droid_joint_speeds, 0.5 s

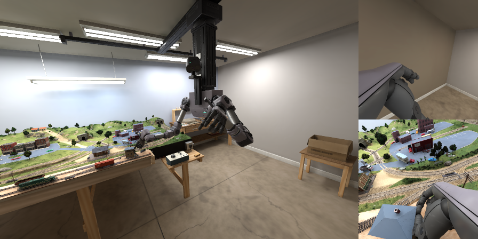R joints 26 5 69 -32 -78 143, 615 -430 71, 70 -13 -70, -50 -80 -35, 0, tips 15 38 108, 21 53 110, 5 44 71, -11 40 63, -27 38 57. L joints 23 40 125 11 -82 81, 568 432 427, 73 -22 -65, -51 -81 -30, 96, tips 15 12 123, 26 -105 124, 5 -106 125, -16 -106 122, -40 -102 103. Torso joints 784. Base. Camera 973 760 566, -62 -76 -19, -76 64 -6

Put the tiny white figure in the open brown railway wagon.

[0.02, -0.03, -0.03, -0.03, 0.01, 0.01, 1.00, 0.000, 0.000, 0.000, 0.000, 0.000, 0.000, 0.000, 0.000, 0.000, 0.000, 0.000, 0.000, 0.000, 0.000, 0.000, 0.00, 0.00, 0.00, 0.00, 0.00, 0.00, 0.00, 0.000, 0.000, 0.000, 0.000, 0.000, 0.000, 0.000, 0.000, 0.000, 0.000, 0.000, 0.000, 0.000, 0.000, 0.000, 0.000, 0.000, 0.000, 0.000]
